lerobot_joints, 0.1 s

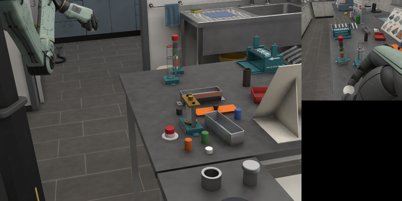R joints -15 28 113 -49 -110 89, 678 -4 281, 58 -2 -82, -3 -100 0, 8, tips 20 38 149, 21 75 150, 8 54 76, -14 52 68. Torso joints 745. Base. Camera -904 -786 647, 87 27 -41, 28 -96 -5
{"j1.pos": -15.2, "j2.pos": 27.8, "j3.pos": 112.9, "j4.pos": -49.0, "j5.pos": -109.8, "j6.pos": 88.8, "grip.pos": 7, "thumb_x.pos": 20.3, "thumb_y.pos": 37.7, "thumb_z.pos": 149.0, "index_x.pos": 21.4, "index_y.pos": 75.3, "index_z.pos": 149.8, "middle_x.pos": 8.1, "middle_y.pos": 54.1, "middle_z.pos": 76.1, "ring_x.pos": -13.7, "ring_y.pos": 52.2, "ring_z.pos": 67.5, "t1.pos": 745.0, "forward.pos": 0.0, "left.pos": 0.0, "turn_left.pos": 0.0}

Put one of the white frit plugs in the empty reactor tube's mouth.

{"j1.pos": -15.0, "j2.pos": 27.8, "j3.pos": 112.8, "j4.pos": -48.8, "j5.pos": -109.7, "j6.pos": 88.8, "grip.pos": 0, "thumb_x.pos": 22.6, "thumb_y.pos": 56.6, "thumb_z.pos": 143.6, "index_x.pos": 23.9, "index_y.pos": 57.7, "index_z.pos": 144.1, "middle_x.pos": 8.1, "middle_y.pos": 53.4, "middle_z.pos": 76.7, "ring_x.pos": -13.7, "ring_y.pos": 52.3, "ring_z.pos": 67.5, "t1.pos": 745.1, "forward.pos": 0.0, "left.pos": 0.0, "turn_left.pos": -4.8}
